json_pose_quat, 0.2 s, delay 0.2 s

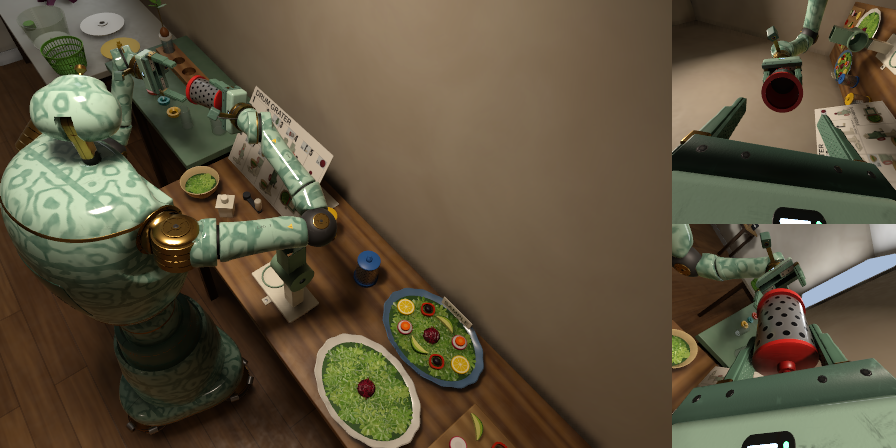R 436 24 455, 19 97 -16, 30 9 95, 68. L 424 165 441, 8 -99 8, 0 -8 -100, 100. Base. Camera -212 -823 1275, 50 33 -80, 60 -80 5
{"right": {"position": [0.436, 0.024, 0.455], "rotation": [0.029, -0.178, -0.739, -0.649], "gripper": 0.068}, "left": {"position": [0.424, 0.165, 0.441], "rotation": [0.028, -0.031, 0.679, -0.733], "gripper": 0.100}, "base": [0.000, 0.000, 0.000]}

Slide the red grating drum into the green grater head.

{"right": {"position": [0.436, 0.024, 0.456], "rotation": [0.029, -0.178, -0.738, -0.650], "gripper": 0.055}, "left": {"position": [0.424, 0.152, 0.443], "rotation": [0.031, -0.034, 0.679, -0.733]}}
